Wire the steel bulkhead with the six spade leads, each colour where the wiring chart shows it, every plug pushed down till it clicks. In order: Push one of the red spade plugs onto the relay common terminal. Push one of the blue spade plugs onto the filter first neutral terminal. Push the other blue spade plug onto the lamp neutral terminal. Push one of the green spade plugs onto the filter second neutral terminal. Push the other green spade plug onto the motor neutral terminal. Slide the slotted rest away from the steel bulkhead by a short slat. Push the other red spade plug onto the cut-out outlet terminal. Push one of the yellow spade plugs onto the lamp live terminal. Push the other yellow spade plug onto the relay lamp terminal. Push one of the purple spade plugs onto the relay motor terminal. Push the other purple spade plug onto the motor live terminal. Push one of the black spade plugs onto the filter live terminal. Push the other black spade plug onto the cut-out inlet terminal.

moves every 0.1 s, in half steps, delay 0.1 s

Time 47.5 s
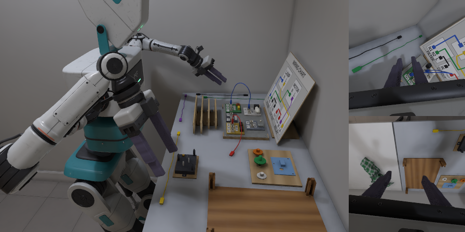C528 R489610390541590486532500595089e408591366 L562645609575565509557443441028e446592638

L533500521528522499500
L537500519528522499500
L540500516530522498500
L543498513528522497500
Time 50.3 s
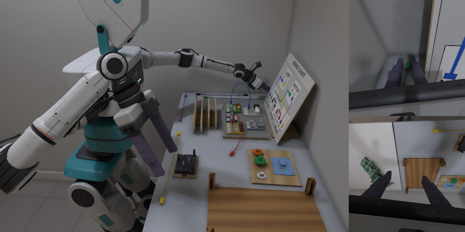C528 R489610390541590486532500595089e408591366 L636669610581557509511500401025e509610603

L504522501
L503518500
L501514501
L501508501
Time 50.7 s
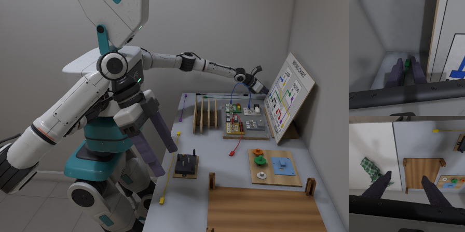C528 R489610390541590486532500595089e408591366 L637673611582557509511500401025e510612600

hold
hold
L500500500500500500475
hold
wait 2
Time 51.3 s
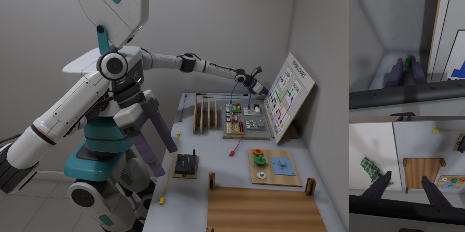C528 R489610390541590486532500595089e408591366 L637674611582557509511500401025e511613600

hold
hold
hold
hold
L490482502
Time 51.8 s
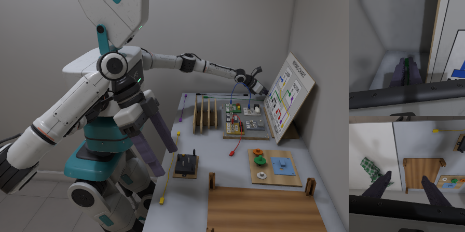C528 R489610390541590486532500595089e408591366 L637674611582557509511500401012e511613600

L477462503
L466440506
L461432506499498501500e462454563
L465448505487490502500
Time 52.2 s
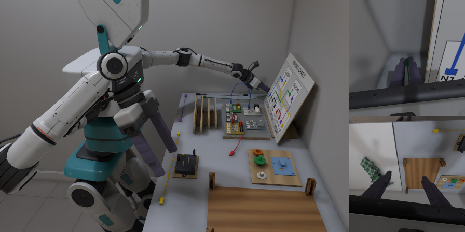C528 R489610390541590486532500595089e408591366 L631662612582557510512500401012e503605612

L470472502479480502500
L475486503476476502500
L473490505475474501500
L469494506473474502500
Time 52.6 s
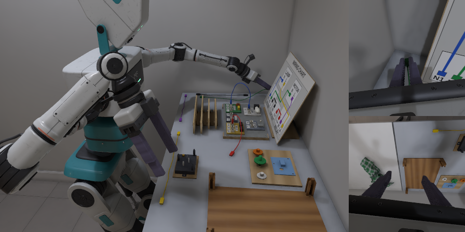C528 R489610390541590486532500595089e408591366 L624658613579559513529483406012e499602617

L469498506473474502500
L466500506475474501500
L465502505475476501500
L465502505476476502500
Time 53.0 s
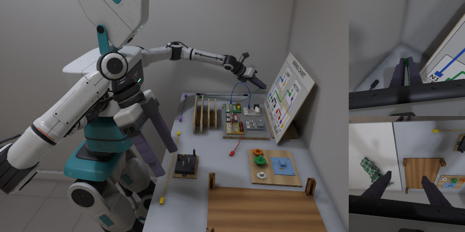C528 R489610390541590486532500595089e408591366 L617657614576562516546465419012e494602621

L463502506476474502500
L463502506473474502500
L462502508473476502500
L461504506476476502500
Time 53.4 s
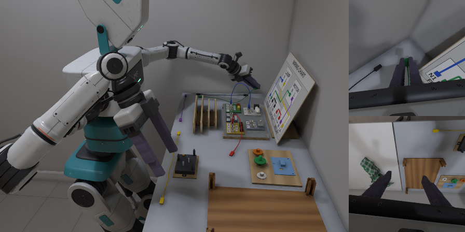C528 R489610390541590486532500595089e408591366 L608658615572566518561451438012e489601625

L462502505476474502500
L461500506473474502500
L461500506473474502500
L462498505476476502500
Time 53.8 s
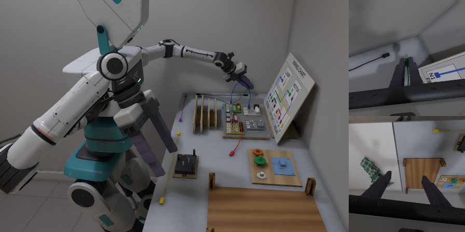C528 R489610390541590486532500595089e408591366 L600658616569570519571441462012e483600628

L462498505476476502500
L462498505473474502500
L462496505473474502500
L463494504476476502500
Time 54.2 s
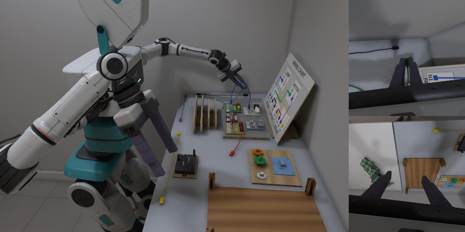C528 R489610390541590486532500595089e408591366 L591657617565574518576436488012e478598631

L462494502476476502500
L463494501475474501500
L463494501473474502500
L465494499475476503500
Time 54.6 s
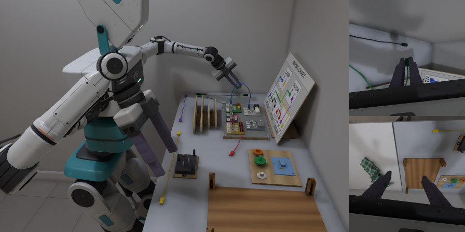C528 R489610390541590486532500595089e408591366 L583656617561578515576437516012e472596634

L466492498476476502500
L466492495475474501500
L466492492475474501500
L469492489476476502500
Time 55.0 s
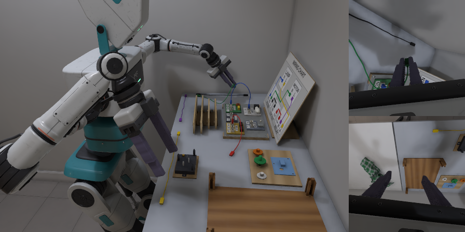C528 R489610390541590486532500595089e408591366 L575654616558580512570443542012e466594636

L471492489475476503500
L471492486473476502500
L471492484475474501500
L473490479475474501500
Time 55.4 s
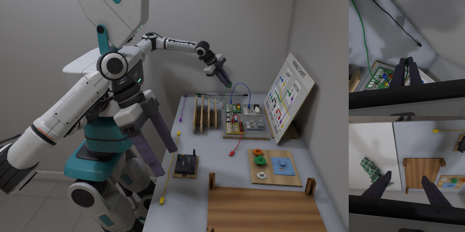C528 R489610390541590486532500595089e408591366 L569652613556582507560454565012e461592637

L475492476475476503500
L477492475475476503500
L480492472475476501500
L480492469475474501500
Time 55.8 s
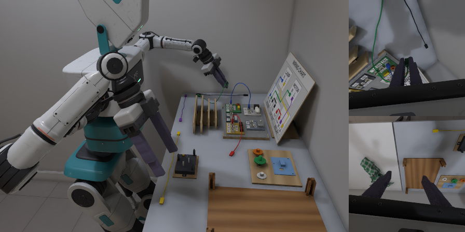C528 R489610390541590486532500595089e408591366 L564650607555584501546469583012e458591637

L481494468475474501500
L484494465475476501500
L485494464473476502500
L485496464475476503500
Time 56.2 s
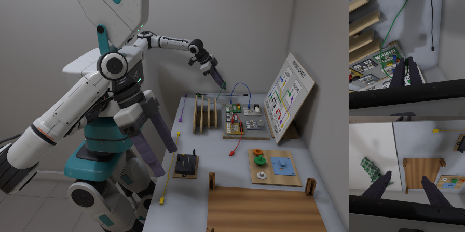C528 R489610390541590486532500595089e408591366 L560649599555583495528487595012e456590637

L485498458476476502500
L480504442483482500500
L482514430492492500500
L500536442496498501500
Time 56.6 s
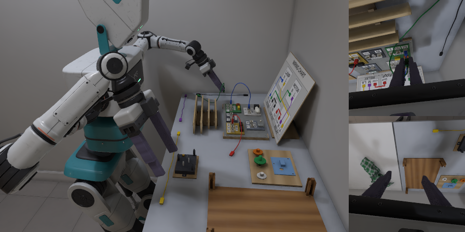C528 R489610390541590486532500595089e408591366 L556650587556583492516499599012e459591637

L522556463
L534554480
L534540491
L530528495
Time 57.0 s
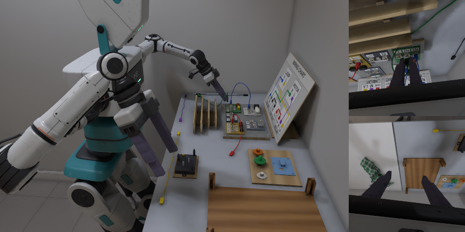C528 R489610390541590486532500595089e408591366 L563660582555583491516500599012e468595635

L523520497
L513510498
hold
hold
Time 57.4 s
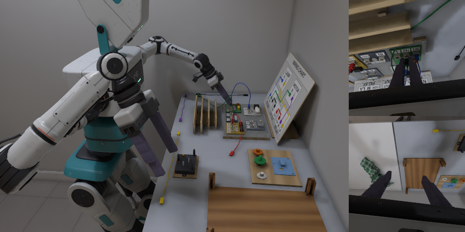C528 R489610390541590486532500595089e408591366 L566663581555583491516500599012e471596634

L499506501
L499512501
L499514501
L500512500
L500512500
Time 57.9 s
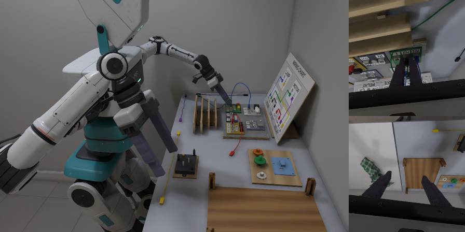C528 R489610390541590486532500595089e408591366 L566665581556583491516500599012e471597634

L499516501500498500500
L499518501
L499524501
L499528501
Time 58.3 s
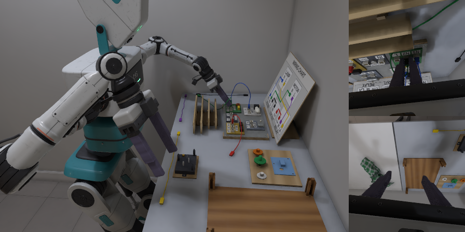C528 R489610390541590486532500595089e408591366 L566666581557581491515500599012e470597634

L499530501
L499526501
hold
L499526501502500507500
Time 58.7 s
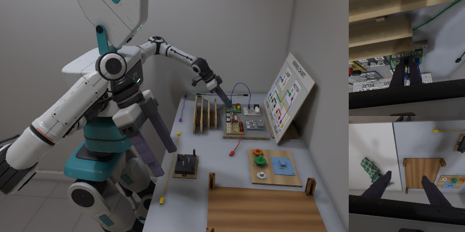C528 R488610389541590486532500595089e408591366 L566667581558581491515500599012e470597634

hold
hold
L497514500
L497504500500500506510
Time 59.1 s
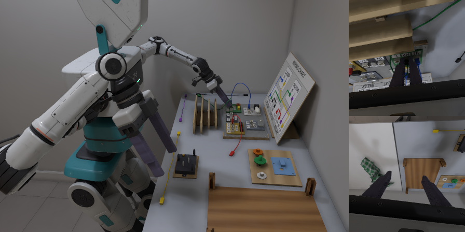C528 R489610389541590486532500595089e408591366 L566667581557581492515500599012e471597634

L497502500500500506507
hold
hold
L497496500
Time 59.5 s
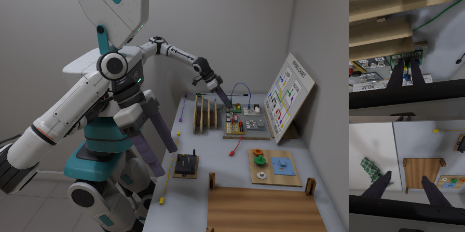C528 R489610390541590486532500595089e408591366 L565667581556583492515500599019e471597634

L486486503
L472472506
L455458509501504504500
L444450512502508510500
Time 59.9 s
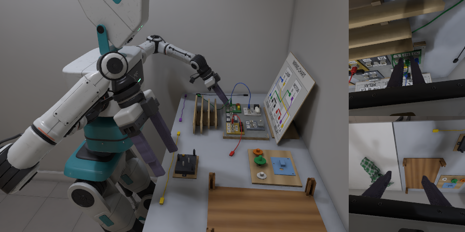C528 R489610390541590486532500595089e408591366 L559662582554583491516500599019e465594636

L448454519503512517500
L457462525506518525503
L465472530509522528500
L472480534509522528506
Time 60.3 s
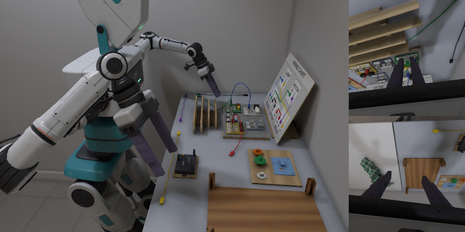C528 R489610390541590486532500595089e408591366 L549653588539591489528499596020e460591637

L481488537509522528500
L484492540510522527503
L485496541513522527500
L485498544515520525503
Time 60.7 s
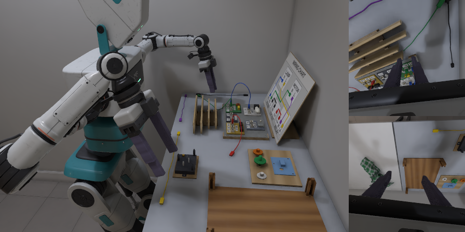C528 R489610390541590486532500595089e408591366 L545651596518598491544500590028e466593636

L485500544516520524500
L485502544516520524504e534504488
Re494496500 L485502544516520524500e534502488
Re497502500 L484504546519522524503e531502488
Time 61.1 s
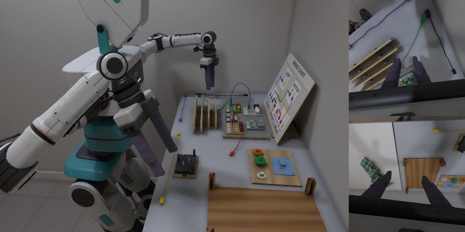C528 R489610390541590486532500595089e408590366 L541651606499600501558500582035e473594633

L484504546520522522500
L484504546519520521500
L484506546520520519500
L484506546523522519500
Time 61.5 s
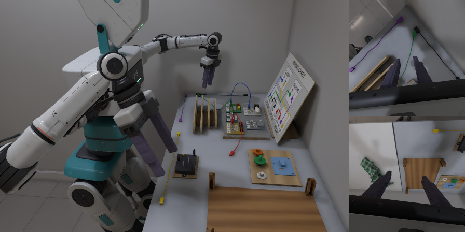C528 R489610390541590486532500595089e408590366 L538652616484597516570500571038e479595631

L482508544523522519500
L482508544523520517503
L482510541524520515500
L482516539524522515500e507500498
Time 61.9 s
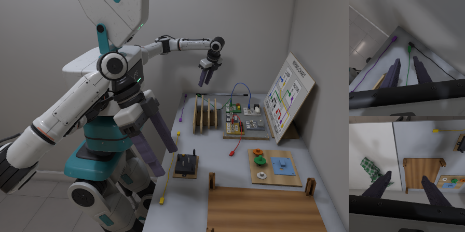C528 R489610390541590486532500595089e408590366 L534654626475590536581499558041e481596630

L487524534524522515500e508498497
L489528529523520514500
L493536519523518511500
L495538511519516510500
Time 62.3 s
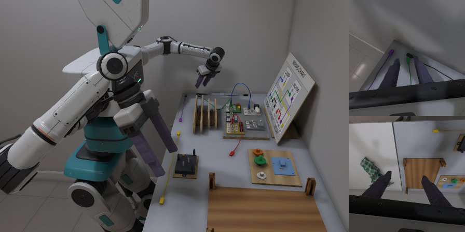C528 R489610390541590486532500595089e408591366 L531660632473579555589499545041e483597629

L499524504510510504500
L500508500
hold
hold
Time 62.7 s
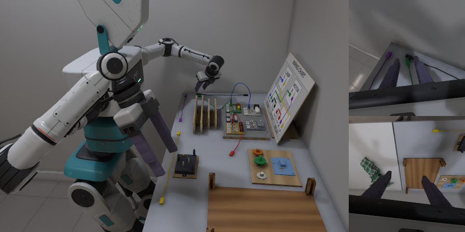C528 R489610390541590486532500595089e408591366 L531663632474576560591499541041e484598628

L496514507500496500483
L495530514500492500500
L495534514499490501500
L496532510499490501500
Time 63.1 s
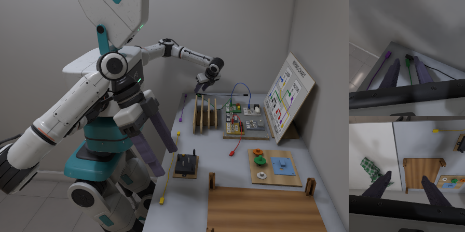C528 R489610390541590486532500595089e408591366 L530668635470576558589500546025e484600628

L497528506500494500500
L497522503
L499518501
L501514501
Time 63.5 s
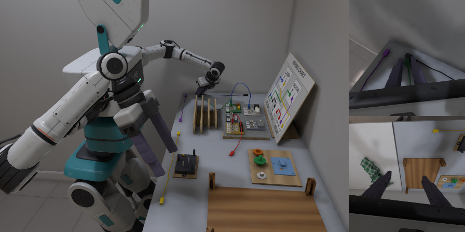C528 R489610390541590486532500595089e408591366 L529673635468576557588500548024e485601627

hold
L500502500
L499500499500500500476
hold
L500500500
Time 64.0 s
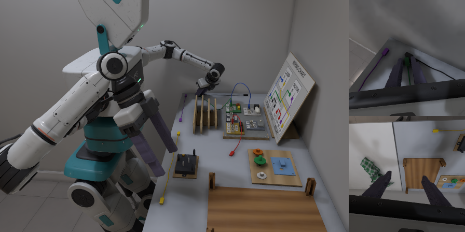C528 R489610390541590486532500595089e408591366 L529674635468575558588500548024e485601627

hold
hold
hold
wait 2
L500478500499498499500
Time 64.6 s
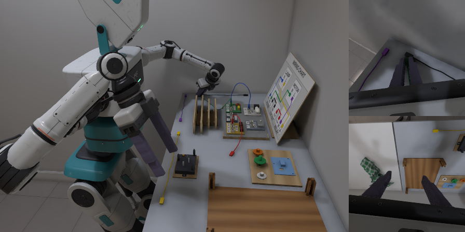C528 R489610390541590486532500595089e408591366 L529674636468575557588500548012e485601627

L500454497496496496500
L502434483490492487500
L505422466485488478500
L509418447483486475500
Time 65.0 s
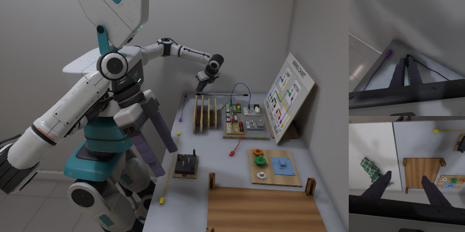C528 R489610390541590486532500595089e408591366 L530661632474582550585494553012e480597630

L510422432481484476500e489476509
Re497498500 L511430419481484476500e499470501
L511436413481486476500e501472499
L511444408480486475500e504482496
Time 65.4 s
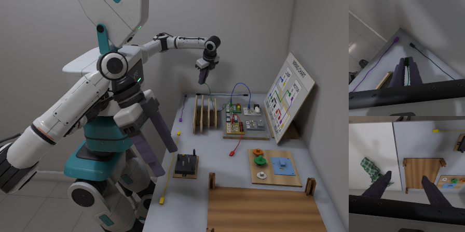C528 R489610390541590486532500595089e408590366 L533645615487592536576486563012e479591631

L511452402480484475500e507486496
L512460398480484475500
L515464395478486474500
L519472394478486474500
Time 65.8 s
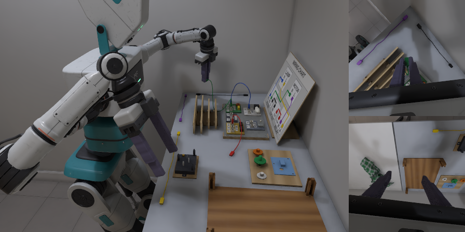C528 R489610390541590486532500595089e409591366 L536635593503598522565481574012e482589629

L523480395478484474500
L531488399478484474500
L536494405478486471500
L543500409478486471500e522496485
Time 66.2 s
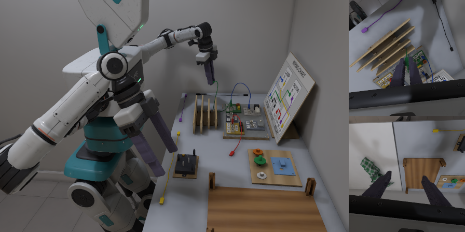C528 R489610390541590486532500595089e409591366 L543632571522597509552481583012e488587626

L549508414478486471500e522494483
Re497498500 L554518421478486471500e519504483
L557526430478486471500
L561538437478486471500
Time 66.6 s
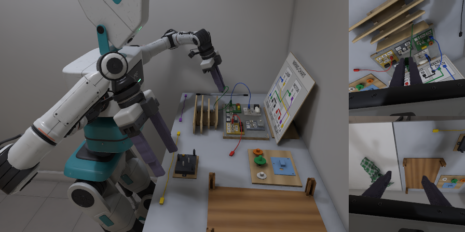C528 R489610390541590486532500595089e408591366 L554635553543590498538484591012e494588622

L563550444478486471500
L564560453478484471500
L566570463478486471500
L565572473481486471500
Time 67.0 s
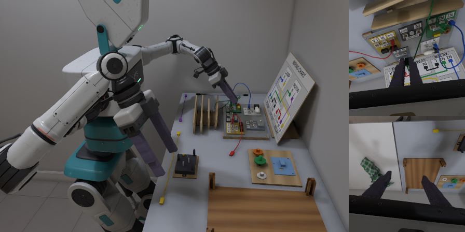C528 R489610390541590486532500595089e408591366 L568648543561578491524493597012e498596618

L559570479482488472500
L552558486487490479500
L542544491490494485500e508524489
L532530495
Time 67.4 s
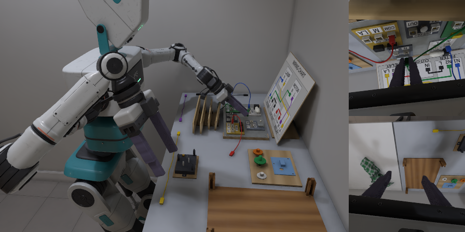C528 R489610390541590486532500595089e408591366 L580661539574566489515500599012e501604615

L523522497
L513514501
L504504501500500500500
hold
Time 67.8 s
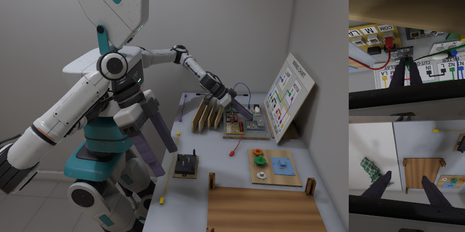C528 R489610390541590486532500595089e408591366 L583664539575566489515500599012e502605614

hold
L487484502
L475466506
L461450518500494503500
L453442532502486507500
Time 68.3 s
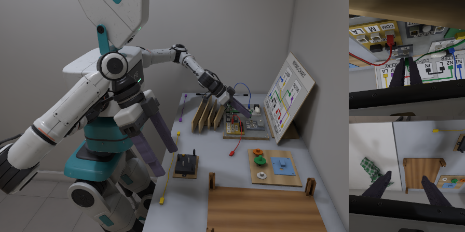C528 R489610390541590486532500595089e408591366 L579659540574566489515500599012e499603617

L452444553502482510500
L453450572500480508500
L456458586500480508500
L461464593502480507500
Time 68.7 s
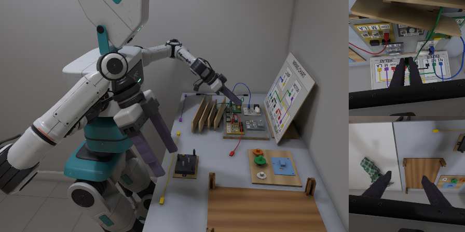C528 R489610390541590486532500595089e408591366 L568646553572570498501501600012e490597625

L465472597502482507500
L468480600500482506500
L474488602499480504500
L479496605500480503500
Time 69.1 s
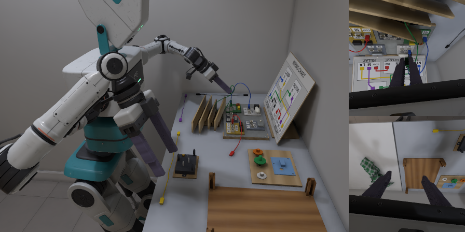C528 R489610390541590486532500595089e408591366 L560641574568573508488501599012e473594633

L485502605501480501500
L489504606501480501500
L494504608500478500500
L498502606501478499500e446498510
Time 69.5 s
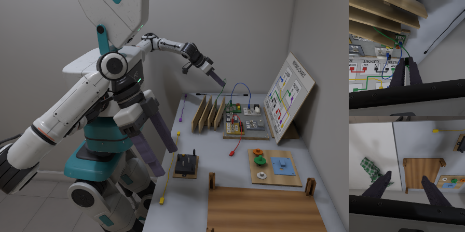C528 R489610390541590486532500595089e408591366 L557641597565574518473500596012e457592637

L504498606503476497500e461502506
L511490604503472494500e476502505
L519472596504470490500
L526456583508468489500
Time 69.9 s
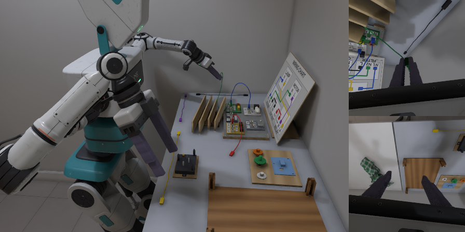C528 R489610390541590486532500595089e408591366 L558640620563571532454501589012e451592638

L528446560510468487500
L529444542510470487500
L525452526512470487500
L517464514512474487500
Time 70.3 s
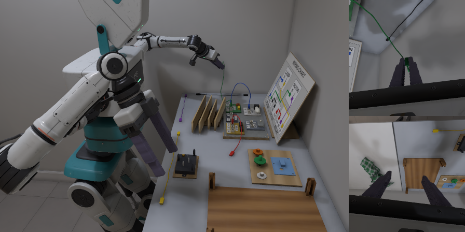C528 R489610390541590486532500595089e408591366 L563628633559563550435500576012e461592637

L510480504508484491500
hold
hold
L500500500
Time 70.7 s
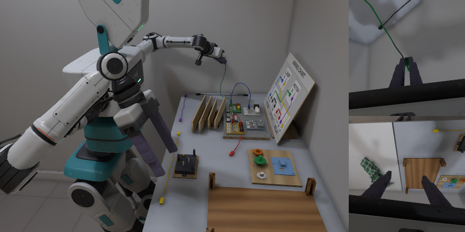C528 R489610390541590486532500595089e408591366 L565625634557557559428500569012e465593636

L500498497500502500500
L497488483497514503500
L494478463494526506500
L490466438492532509500
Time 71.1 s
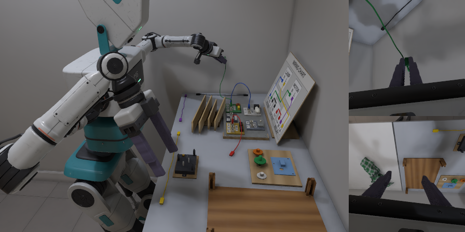C528 R489610390541590486532500595089e408591366 L565622630561560552435500576012e462592637

L490458418493532510500
L490458407495532509500
L490462401496532507500
L489468396497530506500
